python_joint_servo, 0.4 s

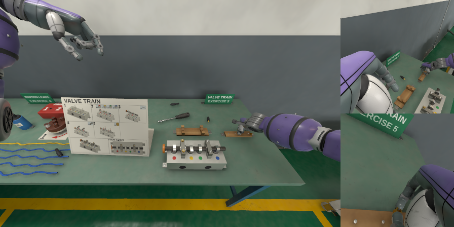R joints 79 55 -97 72 38 -41 78, 560 -420 24, 4 -3 -100, 88 -47 5, 0, tips 17 35 106, 19 56 108, 7 44 65, -10 42 57. L joints 90 41 -20 73 102 -111 13, 462 224 488, -41 -49 -77, -77 64 0, 25, tips 15 -19 125, 15 -75 125, 6 -43 74, -10 -40 66. Torso joints 514. Base. Head 0 42. Camera 117 0 575, 74 0 -67, 0 -100 0
right.servo_j([1.378, 0.961, -1.691, 1.249, 0.669, -0.711, 1.359])
right.gripper.move(0.000)
right.move_thumb(0.017, 0.035, 0.106)
right.move_index(0.019, 0.056, 0.108)
right.move_middle(0.007, 0.044, 0.065)
right.move_ring(-0.010, 0.042, 0.057)
left.servo_j([1.577, 0.711, -0.347, 1.269, 1.786, -1.930, 0.226])
left.gripper.move(0.025)
left.move_thumb(0.015, -0.019, 0.125)
left.move_index(0.015, -0.075, 0.125)
left.move_middle(0.006, -0.043, 0.074)
left.move_ring(-0.010, -0.040, 0.066)
torso.move(0.514)
base.move(0.000, 0.000, 0.000)
head.move(-0.001, 0.739)

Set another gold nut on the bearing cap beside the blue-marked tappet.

right.servo_j([1.467, 1.094, -1.770, 1.535, 0.678, -0.624, 1.175])
right.move_thumb(0.018, 0.041, 0.102)
right.move_index(0.020, 0.050, 0.104)
right.move_middle(0.007, 0.045, 0.062)
right.move_ring(-0.010, 0.043, 0.056)
left.servo_j([1.581, 0.710, -0.346, 1.269, 1.786, -1.931, 0.228])
left.move_middle(0.006, -0.043, 0.075)
head.move(-0.002, 0.738)
